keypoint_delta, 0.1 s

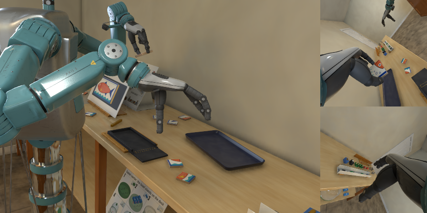R 70 239 667, 39 91 -16, 91 -40 -6, 96, tips 15 -12 123, 21 106 124, 4 106 125. L -60 150 1239, 38 92 -8, -57 31 76, 32, tips 15 -15 124, 15 -80 125, 6 -45 62. Base. Camera 572, 2 29 96, 100 -7 0

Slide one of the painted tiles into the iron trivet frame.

R499500501501499500501499500t500500500i500500500 L499500501509495488492504511t501486498i501514498m500500500 B528462482
